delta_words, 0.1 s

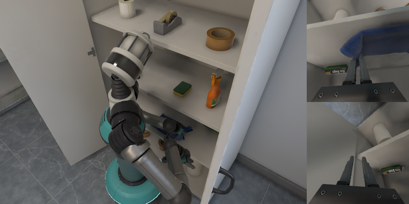R 160 1064 609, 52 85 6, -10 -1 100, 25. L 139 1117 871, 40 81 43, -73 0 68, 7. Camera 1170, -3 70 72, 100 4 0

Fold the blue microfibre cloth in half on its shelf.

R right 0 L left 8 up 9 away 7 tipnear 1 tipright 1 close 3
